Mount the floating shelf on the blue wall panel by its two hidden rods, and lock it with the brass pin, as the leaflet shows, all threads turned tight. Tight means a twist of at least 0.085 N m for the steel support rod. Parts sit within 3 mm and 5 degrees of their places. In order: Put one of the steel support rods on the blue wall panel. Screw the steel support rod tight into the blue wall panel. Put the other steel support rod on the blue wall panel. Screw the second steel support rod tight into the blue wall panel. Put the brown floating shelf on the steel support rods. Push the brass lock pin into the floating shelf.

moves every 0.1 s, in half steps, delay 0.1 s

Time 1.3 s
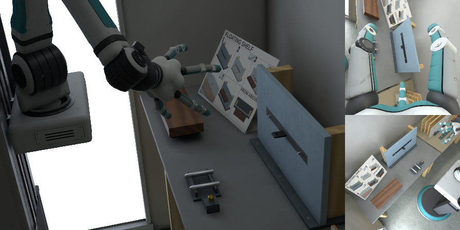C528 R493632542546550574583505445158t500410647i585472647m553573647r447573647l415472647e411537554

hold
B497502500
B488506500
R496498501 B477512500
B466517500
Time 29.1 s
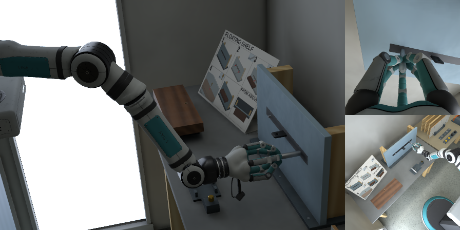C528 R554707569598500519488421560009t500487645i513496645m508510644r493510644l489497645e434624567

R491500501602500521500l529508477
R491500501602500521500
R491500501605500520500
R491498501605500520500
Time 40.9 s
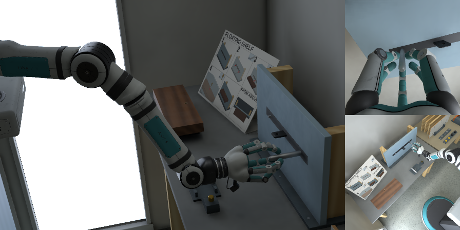C528 R553707569598500520489416554032t500477646i522492646m514519647r486519646l477493647e434624567

R498498499398500479500
R497498501398500479500
R497498501398500479500
R498498499398500479500
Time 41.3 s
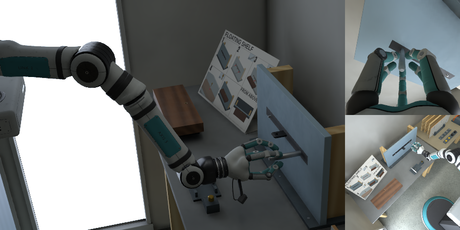C528 R553708569598500520481480596032t500477646i522492646m514519647r486519646l477493647e434624567

R496498499398500479500
R498496499396500478500
R498496499396500478500
R498498499398500479500
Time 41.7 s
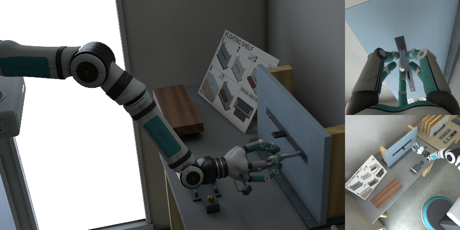C528 R553707569598500520484556581032t500477646i522492646m514519647r486519646l477493647e434624567

R498498499398500479500
R498498499417500485500
R497498501457500491500
hold
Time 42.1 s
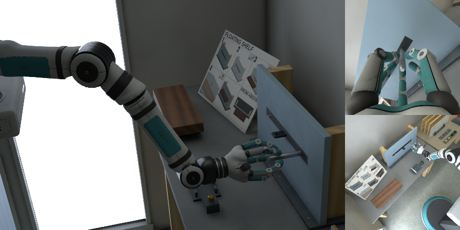C528 R554707569598500520493592537032t500477646i522492646m514519647r486519646l477493647e434624567

hold
hold
Rt500503500i498501500m498497500r501498500l503501500
R498498499502500501500t500506500i495502500m496495500r503495500l507502500
R498498499504500501500t500509500i492503500m494492500r505492500l510503500
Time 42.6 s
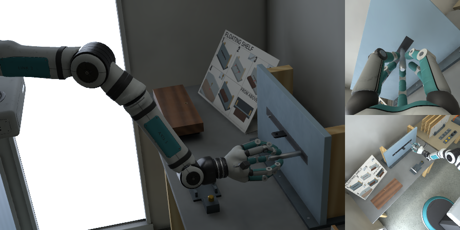C528 R553708569598500520493592538027t500479646i521493646m513517647r487518646l480493647e434624567

R496496499508500502500t500510500i490504500r506491500l506502500
R496496499516500503500t500505500i495502500r503496500l506502499
R498498499528500504500t500499500m497496500r503496500l504502500
R497500501557500511500t500506496i491503494m494491494r506493494l510503494
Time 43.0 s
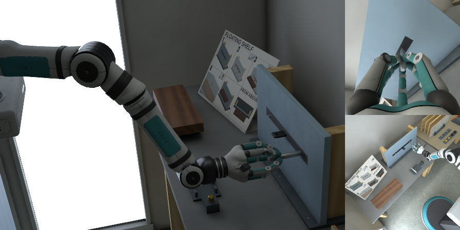C528 R553707569598500520490587549014t500485647i515495647m509512648r491512647l486496647e434624567

R497498501586500518500t500512492i484505489m490486489r510487489l516505489
R498498499600500521500t500513493l516505489
R496498499602500521500t500515492i482507488m488486488r509485489l518505488
R496498501600500521500t500519488i475509482m484480482r513480483l525507482
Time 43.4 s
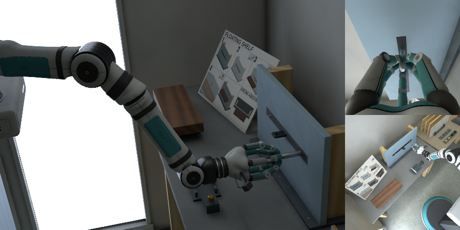C528 R554707569598500520481533593010t500486646i513495646m508510646r493510645l488496646e434624567

R496500501600500521500t500520487i475509481m483479481r514479482l526507481
R496500501602500521500t500519488i475508482
R496500501602500521500r513479483l525507482
R496500501602500521500
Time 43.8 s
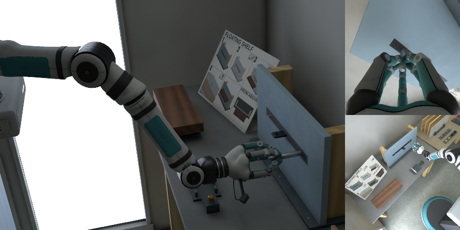C528 R554707569598500519482457589010t500487646i513496645m508510646r493510645l488496646e434624567

R496500501602500521500
R496500501602500521500t500518488i476507483m484480482r513480483l525506482
R494500500602500521500
R493500502600500521500
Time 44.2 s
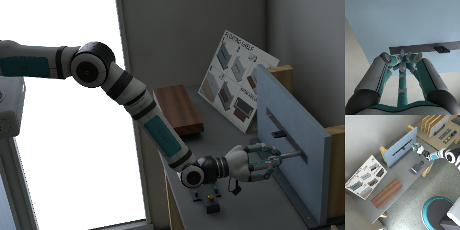C528 R554707569598500519494406533010t500487646i513496645m508510646r493510645l488496646e434624567

R493500502600500521500
R493500502603500519500
R493500502603500519500
R493498502602498521500
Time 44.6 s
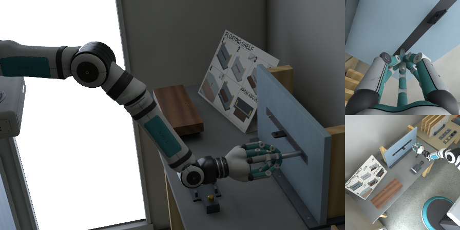C528 R554707569598500519508410458010t500487646i513496645m508510646r493510645l488496646e434624567

R493498502602498521500
R493498502600500521500
R493498502600500521500
R493498502603500519500
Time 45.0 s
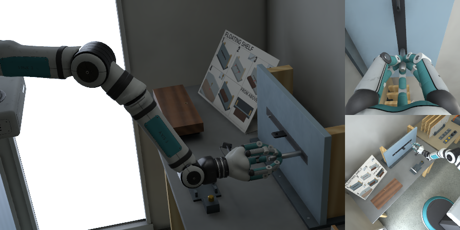C528 R554707569598501520519466408010t500487646i513496645m508510646r493510645l488496646e434624567

R493498502603500519500
R493498502602500521500
R493498502602500521500
R493498502601500519500
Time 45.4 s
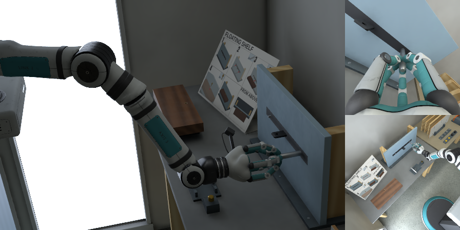C528 R554707569598500520518542411010t500487646i513496645m508510646r493510645l488496646e434624567

R493498502601500519500m484479481r513479483l526505481
R494498500600500521500
R494498500571500516500
R494498500532500506500
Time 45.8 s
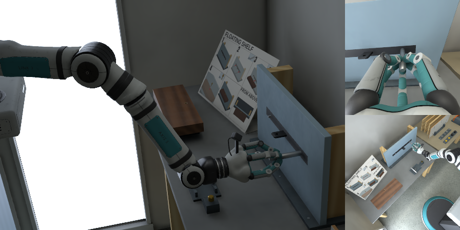C528 R554708569598500520508590458010t500487646i513496646m508510646r493510645l488496646e434624567

hold
hold
R494498500498500499500t500517489i478506484m485481483r511481485l523505483
R494498500496500499500t500508496i489503494m493491494r505491494l511502494
R494498500490500499500t500499500i500500501m500499500r501500500l500500501
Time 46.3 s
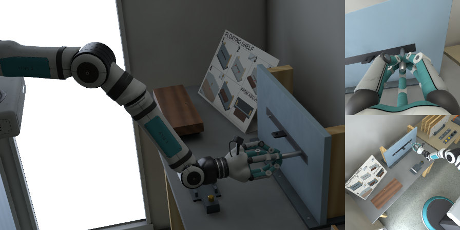C528 R554708569598500520508592460010t500487646i513496646m508510646r493510645l488496646e434624567

R494496500478500495500i501500500m500501500r500501500l499500500
R496496501447500490500m500500499
R496498501415500482500t500500499i500499499m500500499r500500499l500500499
R496498501402500480500t500498499i501499499m501500499r499501499l499500499
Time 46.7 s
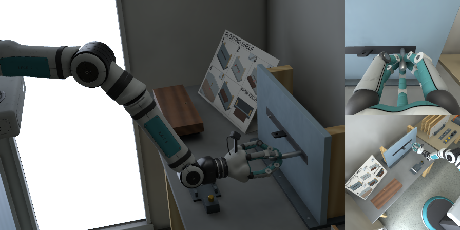C528 R553707569598500519514570430014t500485646i515496646m509513647r492512646l486495646e434624567

R498498499398500479500t500494500i505498499m504504499r497505499l494498499
R498496499398498479500t500494500i506497499m505505499r495506500l493498500
R498498499398500479500t500495501i505498501r496505501l494498501
R498496499400500479500i502499501m502502501
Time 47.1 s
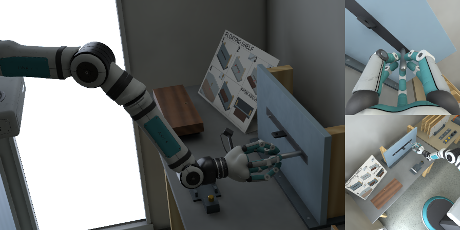C528 R553707569598500520520499402026t500479646i520493645m513517646r488517646l481494646e434624567

R497498501399500481500
R498498499398500479500
R498498499398500479500m499500500
R498498499398500479500
